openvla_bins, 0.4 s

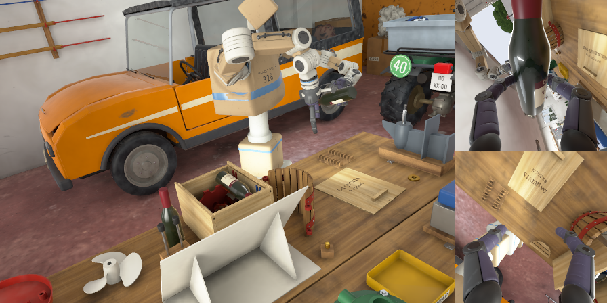R 325 -108 1174, 29 79 54, -29 61 -74, 86, tips 0 -52 146, 0 51 147. L 473 -239 1398, -56 52 -65, 52 83 22, 50, tips 0 33 146, 0 -34 146. Base. Camera 730, -14 -90 -42

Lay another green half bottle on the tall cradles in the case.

128 128 128 128 128 128 174 128 128 128 128 128 128 113 133 109 101 205 73 72 128 128 128 128 128 128 128 128 128
